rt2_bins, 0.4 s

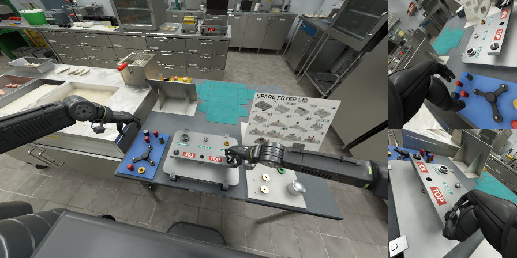R 428 -96 896, -16 22 -96, 81 58 0, 12, tips 14 22 91, 14 56 92, 5 38 53, -9 35 47, -18 35 43. L 443 351 1003, 0 0 -100, -82 57 0, 51, tips 12 -7 104, 20 -71 105, 5 -71 105, -8 -34 55, -18 -33 50. Base. Camera 130 15 1439, 64 12 -76, 18 -98 0

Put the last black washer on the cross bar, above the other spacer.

0 128 126 136 128 128 128 212 128 123 130 127 134 130 128 128 128 128 128 128 128 128 128 128 128 128 128 128 128 93 128 128 128 128 128 128 128 128 128 128 128 128 128 128 128 128 128 128
